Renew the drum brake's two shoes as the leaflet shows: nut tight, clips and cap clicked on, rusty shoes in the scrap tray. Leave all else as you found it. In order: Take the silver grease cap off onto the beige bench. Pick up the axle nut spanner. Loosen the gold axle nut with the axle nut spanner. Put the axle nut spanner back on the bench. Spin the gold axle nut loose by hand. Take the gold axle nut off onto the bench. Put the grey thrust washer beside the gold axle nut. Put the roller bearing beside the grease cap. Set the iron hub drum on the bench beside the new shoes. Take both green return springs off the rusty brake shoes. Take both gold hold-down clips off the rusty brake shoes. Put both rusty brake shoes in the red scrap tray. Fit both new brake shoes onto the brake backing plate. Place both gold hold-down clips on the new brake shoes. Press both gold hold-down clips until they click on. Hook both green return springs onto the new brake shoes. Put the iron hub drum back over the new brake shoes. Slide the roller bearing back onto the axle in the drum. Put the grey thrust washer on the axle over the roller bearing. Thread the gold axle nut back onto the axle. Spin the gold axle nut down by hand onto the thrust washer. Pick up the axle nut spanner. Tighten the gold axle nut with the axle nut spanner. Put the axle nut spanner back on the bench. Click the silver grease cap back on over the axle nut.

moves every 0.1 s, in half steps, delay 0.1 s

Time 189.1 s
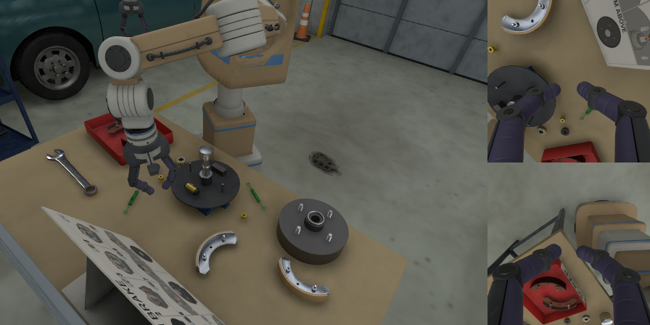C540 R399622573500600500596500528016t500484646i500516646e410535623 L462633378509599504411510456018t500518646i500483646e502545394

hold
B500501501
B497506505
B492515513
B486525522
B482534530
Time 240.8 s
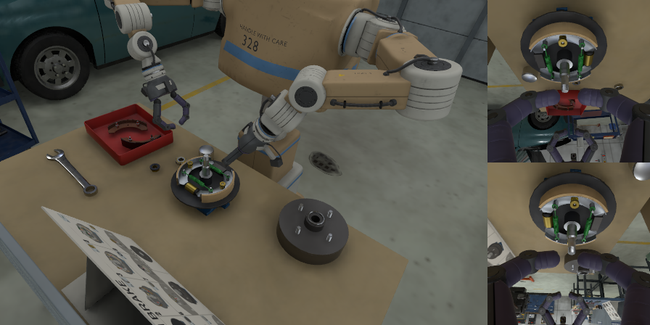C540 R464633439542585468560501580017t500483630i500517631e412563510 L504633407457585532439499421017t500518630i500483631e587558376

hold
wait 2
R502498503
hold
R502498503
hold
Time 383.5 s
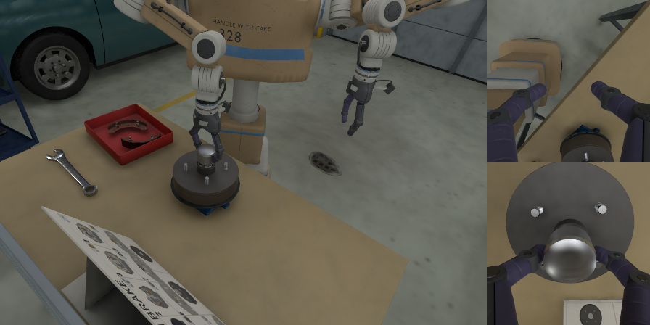C540 R485645426500600500574500433047t500469645i500533646e444550450 L587622442500600499503499400050t500533646i500467647e630532468

R498510502
R498510502
R498510504
R496510504
R496510504
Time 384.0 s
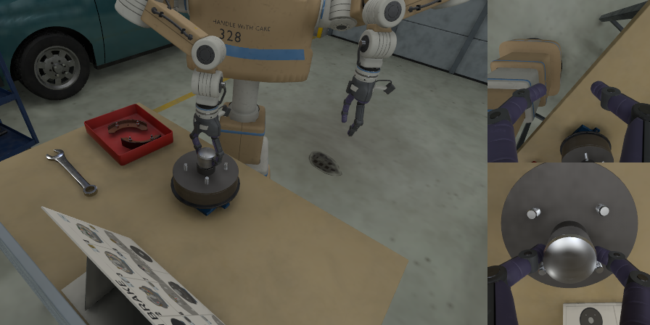C540 R486648426500600500574500433047t500469645i500533646e444552450 L587622441500600499503499400050t500533646i500467647e630532468

R498510504
R498508504
hold
hold
hold
Rt500518495i500471491
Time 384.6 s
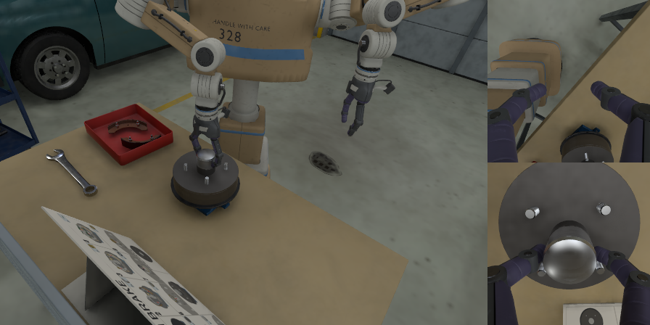C540 R485649425500600499574500432048t500468645i500533646e444553450 L587622442500600499503499400050t500533646i500467647e630532468

R498504506t500501500i500499500
Rt500498500i500502500
Rt500496500i500503500
Rt500491500i500507500
Rt500491500i500508500
Rt500494501i500505501
Rt500498501
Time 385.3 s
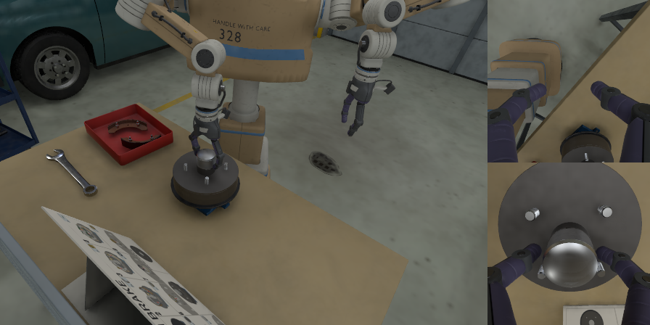C540 R485650426500600500574500433064t500459645i500540646e444554450 L587622441500600499503499400050t500533646i500467647e630532468

R498476502t500502500i500498500
R498438502t500502500
R486416509500490498500i500498500e483438513
R469420518500470500500e467434518
R451440525500450500500
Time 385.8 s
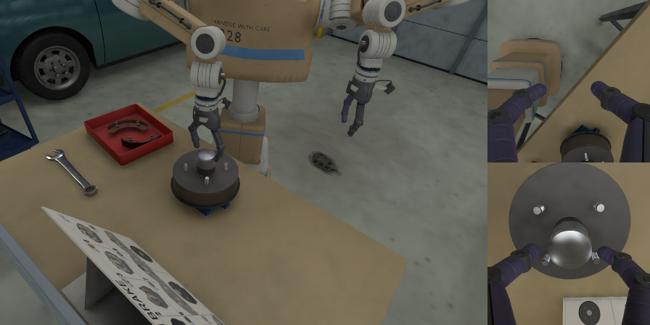C540 R485640426500600500575500434065t500459646i500541646e442547451 L587622441500600499503499400050t500533646i500467647e630532468

R439460527500432500500
R434474530502422500500
R430480534502418502500
R430482534502418502500
R430484534500418502500e444470531
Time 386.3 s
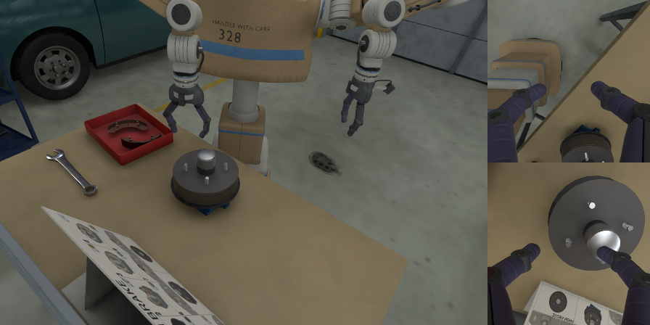C540 R470630433501600499599499488064t500459646i500540647e426536457 L587622441500600499503499400050t500533646i500467647e630532468

R430482534500418500500
R430482536502418500500
R428482536502418502500
R428484536500418502500
R430482534500418500500e436502544
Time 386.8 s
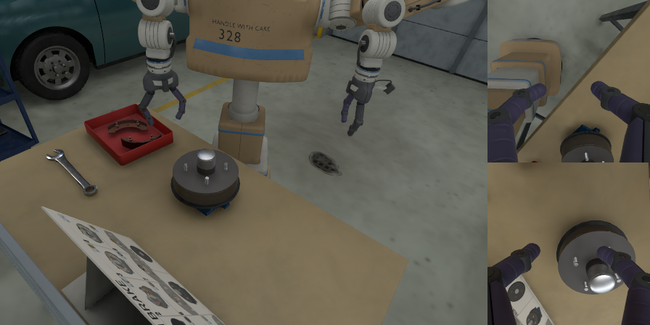C540 R452626441501600500582500557064t500459646i500540647e411530466 L587622442500600499503499400050t500533646i500467647e630532468

R432482534500420500500e436508546
R432482532500420502500e444504547
R436484532500424502500e454500547
R453488525500446502500
R479494513500474502500
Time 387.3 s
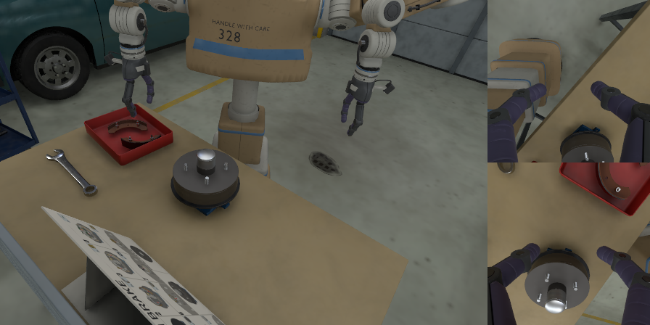C540 R433622450501600499520501598064t500459646i500540647e393530481 L587622442500600499503499400050t500533646i500467647e630532468

hold
hold
hold
hold
hold
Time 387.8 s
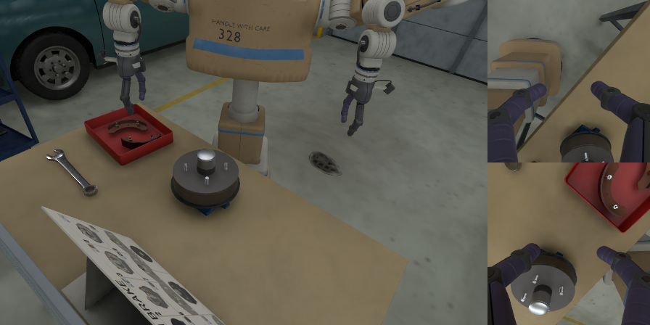C540 R432622451500600500514500599064t500459646i500540647e392530481 L587622441500600499503499400050t500533646i500467647e630532468

R502496502
R502496502
hold
hold
hold
hold
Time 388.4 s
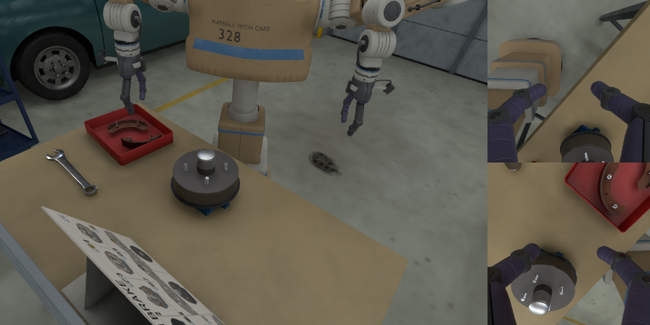C540 R432622451500600500514500599064t500459646i500540647e393530481 L587622442500600499503499400050t500533646i500467647e630532468

hold
hold
hold
hold
hold
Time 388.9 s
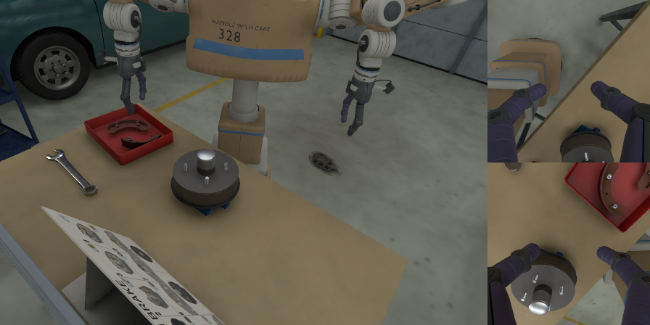C540 R432622451500600500514500599064t500459646i500540647e393530481 L587622442500600499503499400050t500533646i500467647e630532468

done
